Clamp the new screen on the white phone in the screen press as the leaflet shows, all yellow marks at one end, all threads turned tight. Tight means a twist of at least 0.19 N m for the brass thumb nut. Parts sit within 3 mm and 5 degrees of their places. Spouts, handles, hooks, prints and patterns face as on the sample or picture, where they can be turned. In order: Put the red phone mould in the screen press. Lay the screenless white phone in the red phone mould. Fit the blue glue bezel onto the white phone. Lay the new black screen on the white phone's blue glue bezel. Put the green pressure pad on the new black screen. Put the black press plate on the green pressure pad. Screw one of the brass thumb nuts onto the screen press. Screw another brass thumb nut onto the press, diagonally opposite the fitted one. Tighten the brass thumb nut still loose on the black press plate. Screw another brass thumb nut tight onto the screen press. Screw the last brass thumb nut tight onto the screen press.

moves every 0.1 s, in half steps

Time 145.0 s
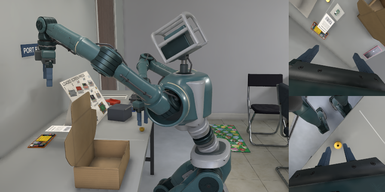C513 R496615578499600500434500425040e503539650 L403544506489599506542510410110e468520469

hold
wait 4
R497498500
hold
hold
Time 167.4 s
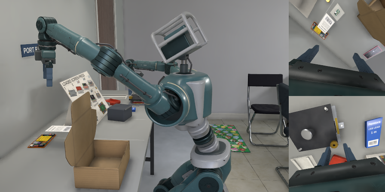C513 R475603711499600500496500400041e545553683 L403544506489599506542510410110e468520469

R470464399501440499500
R466484383501426499500
R466494383500420500500
R467500384500416500500
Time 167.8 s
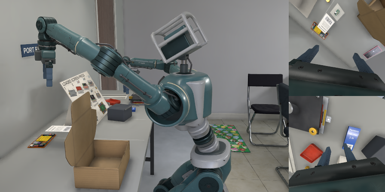C513 R469598688500600500545500411041e543551682 L403544506489599506542510410110e468520469

R467500387500414500500e467484488
R469500392500412500500
R470498396500412500500
R472500400499414499500
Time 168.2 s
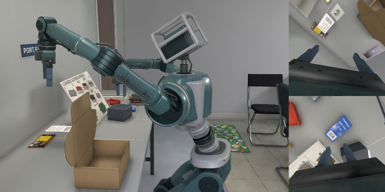C513 R462598665500600500590500456041e536549679 L403544506489599506542510410110e468520469

R472500403500414500500
R472502403500412500500
R472500403500412500500
R472500403500412500500
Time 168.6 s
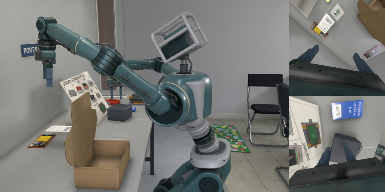C513 R456598644500600500598500518041e525548674 L403544506489599506542510410110e468520469

R472502406500412500500
R472502406500412500500e443494458
R472502406500414500500
R470502401499412501500
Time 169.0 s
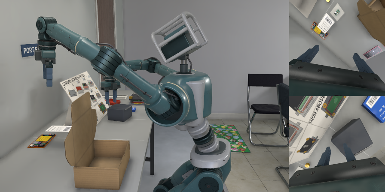C513 R451598626500600500573500568041e513547665 L403544506489599506542510410110e468520469

R470504401499412501500
R470502401500414500500
R469502394500412500500
R469504392500414500500
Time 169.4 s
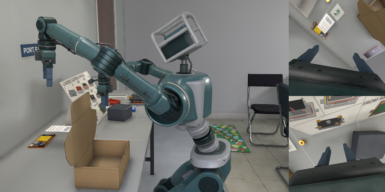C513 R444599602501600500510500600041e500548651 L403544506489599506542510410110e468520469

R467504387499414501500
R466506386500416503500
R466508383500420503500
R467520384500428500500
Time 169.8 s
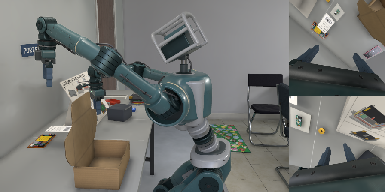C513 R437600578500600500451500587041e489551631 L403544506489599506542510410110e468520469

R469534397500438500500
R478552431499460501500
R488560463499480501500
R494552489
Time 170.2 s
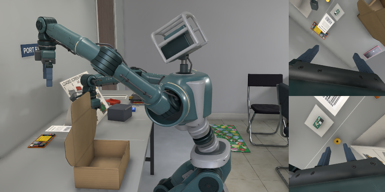C513 R432609562501600500426501567041e485557615 L403544506489599506542510410110e468520469

R497534497
R499516501
hold
hold
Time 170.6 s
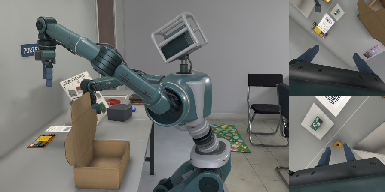C513 R432614562500600499426501567041e485559615 L403544506489599506542510410110e468520469

hold
hold
R500510503
R500520506
R500534506501500501500
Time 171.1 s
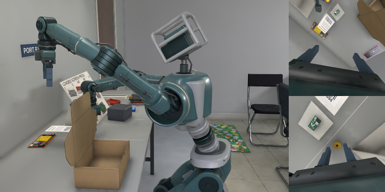C513 R432617562500600500426500567041e485560616 L403544506489599506542510410110e468520469

R500538503
R500534500
R499522501
hold
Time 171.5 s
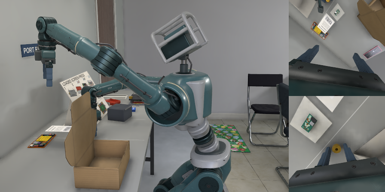C513 R432623563500600500426500567041e484563616 L403544506489599506542510410110e468520469

R500504500
hold
R500500500500500500478
hold
hold
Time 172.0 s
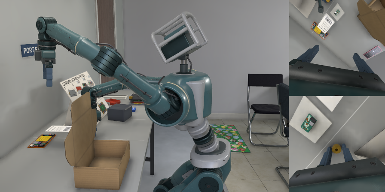C513 R432623563500600500426500567028e484563616 L403544506489599506542510410110e468520469

hold
hold
hold
R500500500500500500492
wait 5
R500484500
R501464501500496500500
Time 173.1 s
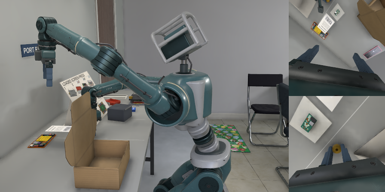C513 R432622563500600500426500567026e485563616 L403544506489599506542510410110e468520469

R503432503500478500500
R509410508500458500500
R532410531501438499500
R553428554501422499500
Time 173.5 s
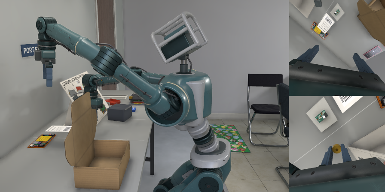C513 R435606565500600500410500544026e486555620 L403544506489599506542510410110e468520469

R569458573500414500500
R573486577501412499500
R573500577501410499500
R572502575501410499500
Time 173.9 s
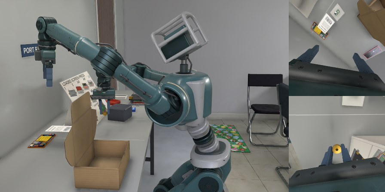C513 R449600581499600500402499481026e493553642 L403544506489599506542510410110e468520469

R570502574501410499500
R572502573501410499500
R573502574501410499500e560512578
R572502575501410499500e567508574
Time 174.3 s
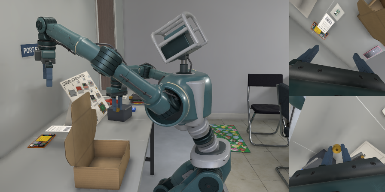C513 R464600596499600500434499425026e504555659 L403544506489599506542510410110e468520469

R575502578503408497500
R579502582503410497500
R583502584501414499500
R585502585501420499500
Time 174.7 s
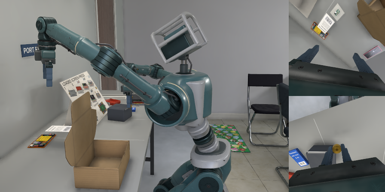C513 R480600613499600500493500400026e522559674 L403544506489599506542510410110e468520469

R575502575500440497500
R560502561500462497500
R540502542501482499500
R526502525
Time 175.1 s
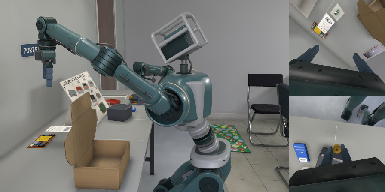C513 R493600626500600500524500403026e540562682 L403544506489599506542510410110e468520469

R511500511
R504500504
hold
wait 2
B501497500
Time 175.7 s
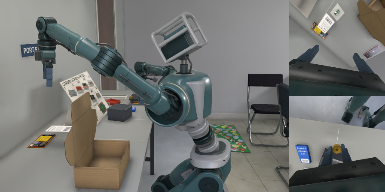C513 R495600628500600500524500403026e542563683 L403544506489599506542510410110e468520469

B502494500
B502491500
B503488500
B504485500
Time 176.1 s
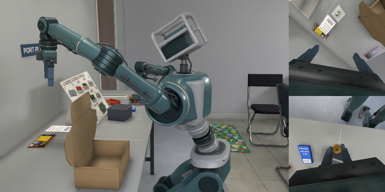C513 R495600631500600500524500403026e543563687 L403544509489599506542510410110e469520472

B505483500
B506480500
B506477500
B507475499
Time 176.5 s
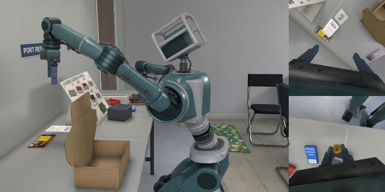C513 R496600640500600500524500403026e543563695 L404544519489599506542510410110e469520481

B508473499
B508470500
B509468500
B509467500
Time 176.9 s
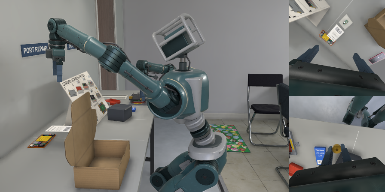C513 R497600653500600500524500403026e545563708 L406544532489599506542510410110e471520494

B510465500
B510464500
B511462499
B511461499
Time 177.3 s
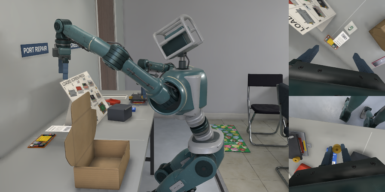C513 R499600669500600500524500403026e546563724 L407544548489599506542510410110e472520510

B511460500
B511459500
B511460499
B511460499
